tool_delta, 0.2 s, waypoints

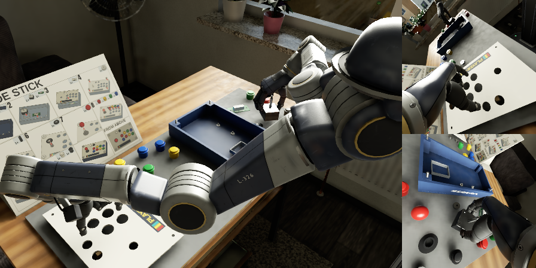R 253 657 980, 0 100 0, -98 0 -18, 44, tips 15 17 124, 24 76 125, 6 76 125, -10 41 57, -22 41 52. L -219 641 492, 0 100 0, -68 0 -74, 55, tips 15 1 125, 15 -95 126, 6 -43 74, -10 -40 66, -22 -39 60. Base. Camera 715, 1 62 78, 100 -2 0

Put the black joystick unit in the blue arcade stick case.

R500500485500500500485t503531492i498483497m499484496r500500500l500500500 L501500499500500498499t501500500i499500499m500500501r500500500l500500500 B500500500
